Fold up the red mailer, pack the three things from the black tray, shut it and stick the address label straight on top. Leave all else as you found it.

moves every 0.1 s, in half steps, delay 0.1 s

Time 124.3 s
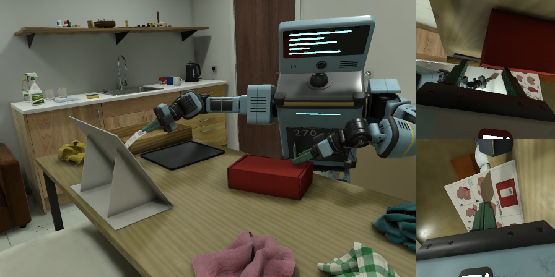C516 R431575560422535448533593514000e481571665 L570600520423550540451494413072e688585501

R596498435504478495500
R598498434504478495500
R601498437504478495500
R601498439504478495500
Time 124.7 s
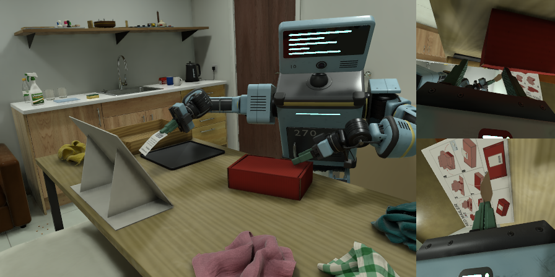C516 R452575546433539437533592522000e477569657 L570600520423550540451494413072e688585501

R601500439504478495500
R601498439504478495500 L500504500
R602498442504478495500 L500494500
R602498442504478495500e487482420 L499480496501500496460
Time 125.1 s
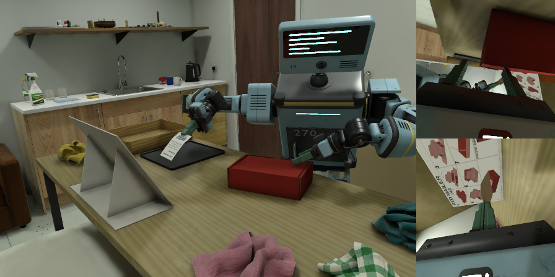C516 R474574533445543428532590530000e473565643 L570600520424551540451494413072e688585501

R602500442504478495500e492484413 L492462478497500495460
R603500444504478495500e496486412 L487458458497500491460
R604498449504478495500 L476468435496498488467
R605500451504478495500 L464486420496498488500
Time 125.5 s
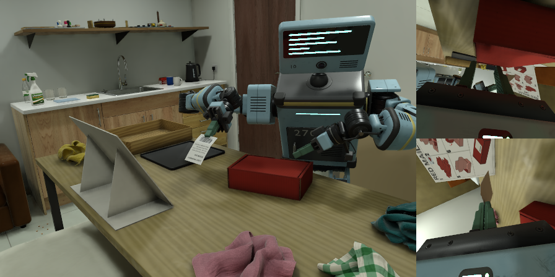C516 R496574520459547422530588538000e471561625 L568592513426555539451496413031e684579500

R607500452504480495500 L458494412496498488500
R607500452504480495500e521482406 L456498411496498486500e425470496
R606500454503482497500e528484404 L458498412496498486500e420464500
R606500456503484497500e535482404 L458498412494498487500
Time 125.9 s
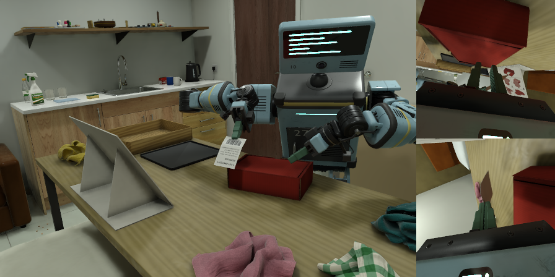C516 R519574509473551418527585545000e474556605 L559591495432563537451499413020e670574498

R596500459e543482405 L462500420494498487500
R584500465e544486414 L467502430495498490500
R559500476 L477500450496498492500
R537500485 L485502470
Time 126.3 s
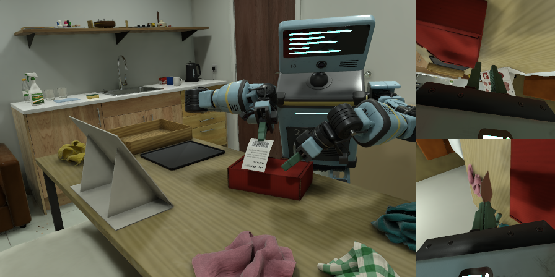C516 R540574500478553418526584547000e484552582 L551591478438570535451501413020e648566502

R515500492 L492500485
hold
R500500500
hold
B499500500
